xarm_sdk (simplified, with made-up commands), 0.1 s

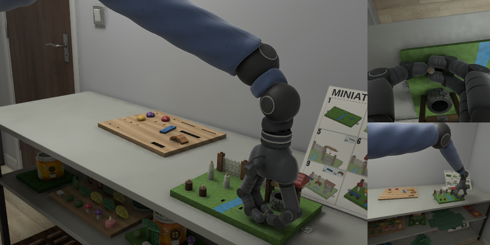R 152 -1209 25, 0 1 -100, 41 91 1, 0, tips 0 -13 158, 15 9 160, -15 9 159. Base. Camera -589 -1389 475, 85 44 -30, 47 -88 2
arm.set_servo_cartesian([152.3, -1208.5, 25.0, 179.3, 0.0, 155.6])
arm.set_gripper_position(0)
arm.move_thumb(0.0, -13.2, 158.1)
arm.move_index(15.2, 9.0, 159.6)
arm.move_middle(-15.2, 9.3, 159.3)
base.move(0.0, 0.0, 0.0)

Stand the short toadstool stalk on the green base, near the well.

arm.set_servo_cartesian([152.2, -1208.4, 20.4, 179.3, 0.0, 155.5])
arm.set_gripper_position(1)
arm.move_thumb(0.0, -11.0, 156.6)
arm.move_index(15.2, 6.9, 158.9)
arm.move_middle(-15.2, 7.1, 158.5)
